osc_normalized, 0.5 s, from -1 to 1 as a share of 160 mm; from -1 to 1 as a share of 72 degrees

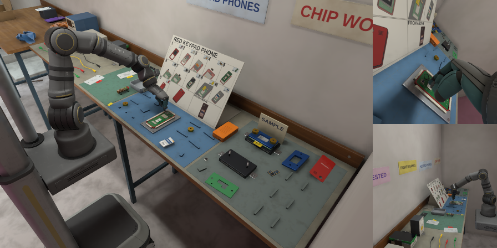R 426 -117 45, 3 -7 -100, 1 -100 7, 0, tips 18 37 67, 15 40 105, 5 36 62. Base. Camera -145 -841 704, 54 55 -63, 72 -70 1

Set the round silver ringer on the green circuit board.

[-0.009, 0.002, 0.008, 0.023, 0.005, -0.003, 1.00, 0.000, 0.000, 0.000, 0.000, 0.000, 0.000, 0.000, 0.000, 0.000, 0.000, 0.000, 0.000]
